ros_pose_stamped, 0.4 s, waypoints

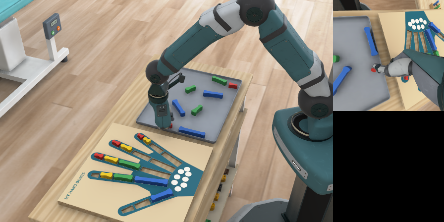R 469 -252 44, -3 -60 -80, 4 80 -60, 0, tips 55 42 118, 21 45 119, 5 41 64. Base. Camera 727 819 1001, -19 -75 -64, -97 25 0
pose: {position: {x: 0.4694, y: -0.2517, z: 0.0438}, orientation: {x: -0.025, y: -0.948, z: 0.318, w: 0.006}}
gripper: {position: 0.0000}
thumb: {thumb_x: 0.0551, thumb_y: 0.0417, thumb_z: 0.1182}
index: {index_x: 0.0206, index_y: 0.0453, index_z: 0.1192}
middle: {middle_x: 0.0054, middle_y: 0.0406, middle_z: 0.0643}
base: {forward: 0.0000, left: 0.0000, turn_left: 0.000}

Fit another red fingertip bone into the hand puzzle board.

pose: {position: {x: 0.4545, y: -0.2597, z: 0.0393}, orientation: {x: 0.036, y: -0.947, z: 0.318, w: -0.013}}
thumb: {thumb_x: 0.0549, thumb_y: 0.0412, thumb_z: 0.1181}
index: {index_x: 0.0206, index_y: 0.0454, index_z: 0.1192}
middle: {middle_x: 0.0054, middle_y: 0.0399, middle_z: 0.0646}
base: {forward: 0.0001, left: 0.0000, turn_left: 0.000}
